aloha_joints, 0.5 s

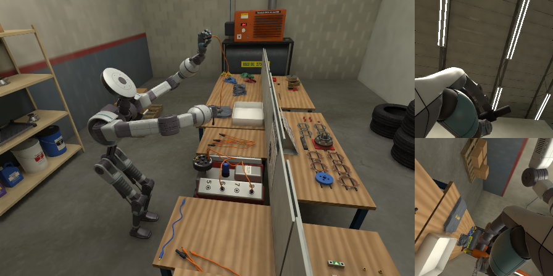R joints 127 8 -106 80 3 23 14, 754 380 375, 56 77 -30, -82 58 -4, 8, tips 21 42 153, 34 71 155, 9 70 154. L joints 128 69 -65 98 80 19 30, 689 332 947, 68 -69 26, 19 -19 -96, 12, tips 21 -40 153, 35 -74 155, 8 -72 154. Torso joints 455. Base. Camera 999 -1333 1148, -18 84 -52, 98 18 -4
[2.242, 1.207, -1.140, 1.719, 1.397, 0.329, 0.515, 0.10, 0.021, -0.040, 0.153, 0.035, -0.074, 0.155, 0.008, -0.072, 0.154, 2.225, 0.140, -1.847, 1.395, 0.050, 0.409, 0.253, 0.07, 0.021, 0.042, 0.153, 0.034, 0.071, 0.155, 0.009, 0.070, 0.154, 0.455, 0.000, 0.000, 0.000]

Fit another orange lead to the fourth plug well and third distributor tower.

[2.363, 1.232, -1.357, 1.646, 0.991, 0.446, 0.912, 0.00, 0.025, -0.073, 0.140, 0.031, -0.055, 0.148, 0.007, -0.056, 0.146, 2.218, 0.140, -1.848, 1.392, 0.050, 0.411, 0.250, 0.00, 0.025, 0.070, 0.142, 0.031, 0.056, 0.149, 0.008, 0.058, 0.148, 0.457, 0.000, 0.000, 0.000]
